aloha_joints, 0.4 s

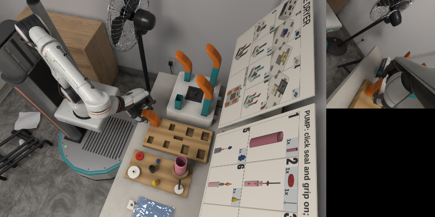R joints 29 -15 123 -106 -87 62, 478 -39 84, 50 -2 -87, 3 100 0, 29, tips 21 32 177, 22 101 178, 9 62 105, -14 57 94, -31 55 85. Torso joints 280. Base. Camera 731 -470 979, -19 46 -87, 95 30 -4
[0.508, -0.264, 2.151, -1.850, -1.517, 1.087, 0.21, 0.021, 0.032, 0.177, 0.022, 0.101, 0.178, 0.009, 0.062, 0.105, -0.014, 0.057, 0.094, -0.031, 0.055, 0.085, 0.280, 0.000, 0.000, 0.000]

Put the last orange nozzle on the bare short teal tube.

[0.507, -0.268, 2.137, -1.849, -1.531, 1.107, 0.09, 0.022, 0.047, 0.174, 0.023, 0.086, 0.175, 0.009, 0.062, 0.097, -0.014, 0.057, 0.087, -0.029, 0.057, 0.078, 0.280, 0.000, 0.000, 0.000]
